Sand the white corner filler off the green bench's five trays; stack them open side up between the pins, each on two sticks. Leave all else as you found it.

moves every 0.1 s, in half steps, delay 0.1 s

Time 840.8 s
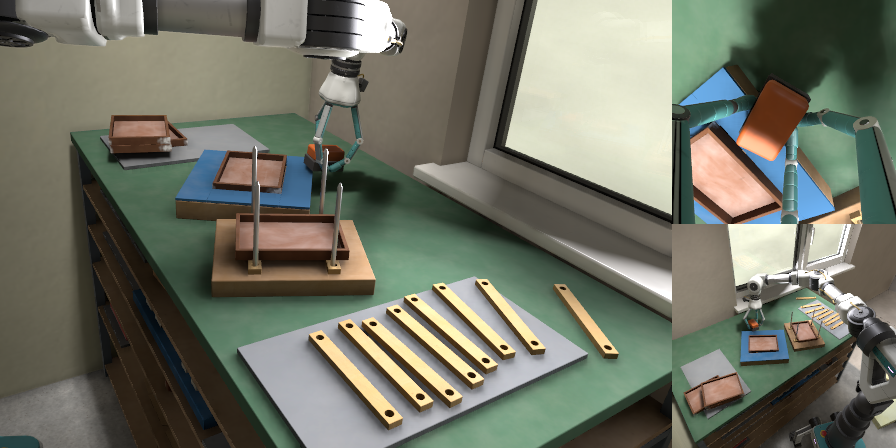C525 R503602541489599504544508410037t500458699i507515695m494515695e497516450

hold
R476496524502486498500
R456496546504474496500i499474494m502474494
R440496552504474496500
R439496532
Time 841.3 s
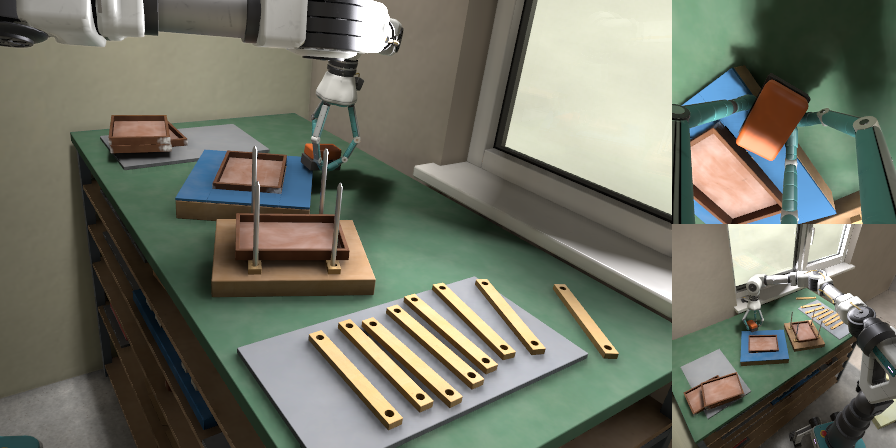C525 R501603545490599504549509413036t500458699i507514695m493515695e496517453

R453496494
R475496464502502500500
R526496453498514502500i486482491m514481491
R567494460496522504500
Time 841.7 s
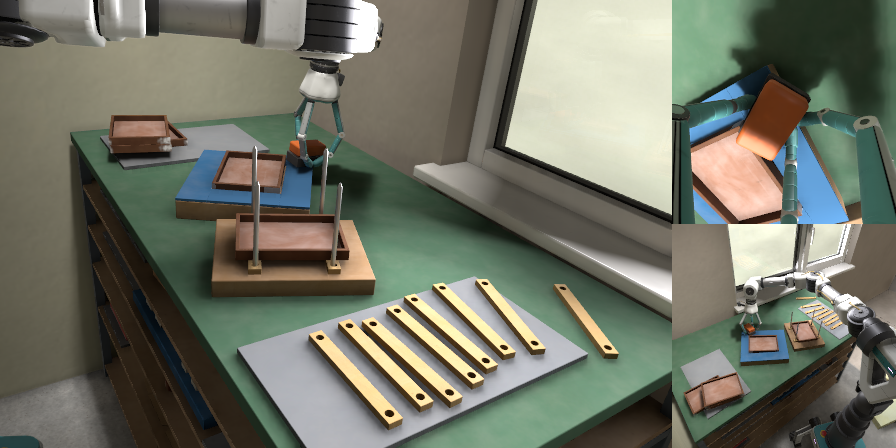C525 R494603547491600505554509416036t500458699i507514695m494514695e496517454

R570494476496522504500
R547496488t500536491i488480492m513479491
hold
hold
